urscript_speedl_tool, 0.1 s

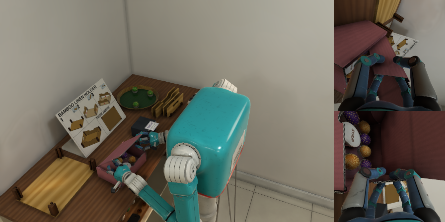R -182 1133 1236, -98 20 1, -11 -57 81, 26, tips 0 -19 123, 9 0 118, 0 20 123, -21 0 123. L -285 1133 1062, -64 21 74, -76 -27 -59, 26, tips 0 20 123, 22 0 123, 0 -20 123, -15 0 122. Base. Camera 1261, -1 60 80, 100 2 0

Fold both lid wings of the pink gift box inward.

speedl(in_tool([-0.003, -0.001, 0.057, 0.00, 0.00, 0.00]), a=5) # right
rq_move(200) # right
set_thumb([0.000, 0.000, 0.000]) # right
set_index([0.024, 0.000, 0.018]) # right
set_middle([0.000, 0.000, 0.000]) # right
set_ring([0.000, 0.000, 0.000]) # right
speedl(in_tool([0.000, 0.000, 0.000, 0.00, 0.00, 0.00]), a=5) # left
rq_move(202) # left
set_thumb([0.000, 0.000, 0.000]) # left
set_index([0.000, 0.000, 0.000]) # left
set_middle([0.000, 0.000, 0.000]) # left
set_ring([-0.018, 0.000, 0.012]) # left
set_base([0.000, 0.000, 0.00])
